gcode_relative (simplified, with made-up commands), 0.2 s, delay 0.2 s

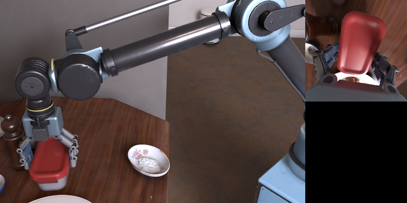R 681 762 58, 1 0 -100, -59 -80 -1, 106. Camera 29 980 645, 63 -56 -53, -66 -75 0

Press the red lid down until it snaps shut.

G91 G1 X-0.1 Y-0.2 Z16.0 A0.0 B0.0 C0.0 S105.3
